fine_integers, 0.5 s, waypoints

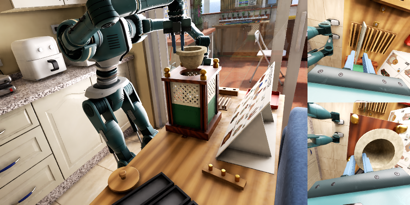R 454 -25 367, -2 0 -100, 92 38 -2, 22. L 458 238 138, 0 -18 -98, 100 -1 0, 24. Base. Camera 826 -791 536, -52 74 -43, 85 52 -12
45439,-2498,36663,-17388,-26005,148,2177,45772,23830,13773,21379,21126,-1934,2366,0,0,0

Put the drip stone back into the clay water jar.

45440,-2524,33480,-17448,-26086,-104,0,45754,23825,13799,21374,21123,-1929,2444,-2,-4,1
